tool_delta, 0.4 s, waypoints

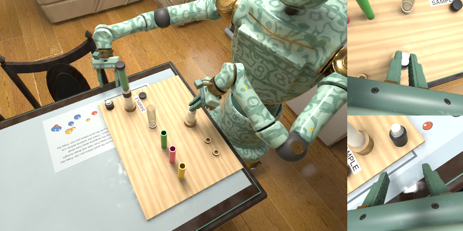R -276 792 674, 4 78 -63, -100 0 -8, 59. L 89 719 505, -54 84 -2, -3 0 100, 13. Base. Camera 1568, 2 84 54, 100 -2 0

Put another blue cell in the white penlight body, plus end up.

R556498578500500500500 L500500500500500500497 B500500500
